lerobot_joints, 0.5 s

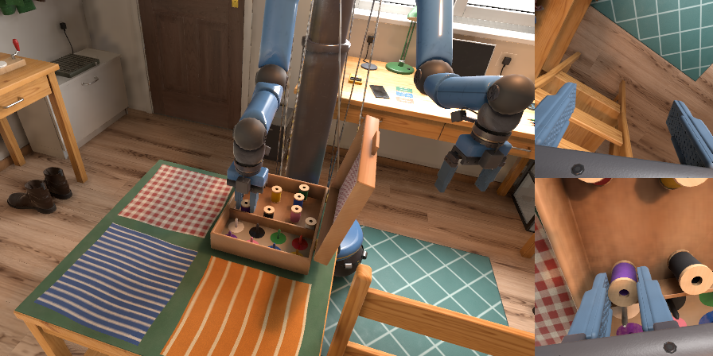R joints 17 11 85 0 -97 7, 487 -340 826, 0 0 -100, 40 92 0, 29. L joints -8 36 78 0 -113 8, 622 141 995, 0 0 -100, 0 100 0, 94. Torso joints 730. Base. Camera 1171 -422 1465, -77 15 -62, 13 99 8
{"right_j1.pos": 17.1, "right_j2.pos": 11.1, "right_j3.pos": 85.3, "right_j4.pos": 0.1, "right_j5.pos": -96.5, "right_j6.pos": 6.7, "right_grip.pos": 30, "left_j1.pos": -7.9, "left_j2.pos": 35.5, "left_j3.pos": 77.9, "left_j4.pos": 0.0, "left_j5.pos": -113.4, "left_j6.pos": 7.9, "left_grip.pos": 100, "t1.pos": 730.4, "forward.pos": 0.0, "left.pos": 0.0, "turn_left.pos": 0.0}

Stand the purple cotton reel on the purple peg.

{"right_j1.pos": 17.4, "right_j2.pos": 13.4, "right_j3.pos": 91.6, "right_j4.pos": 0.1, "right_j5.pos": -105.2, "right_j6.pos": 6.4, "right_grip.pos": 19, "left_j1.pos": -7.9, "left_j2.pos": 35.6, "left_j3.pos": 77.6, "left_j4.pos": 0.0, "left_j5.pos": -113.3, "left_j6.pos": 7.9, "left_grip.pos": 100, "t1.pos": 730.4, "forward.pos": 0.0, "left.pos": 0.0, "turn_left.pos": 0.0}
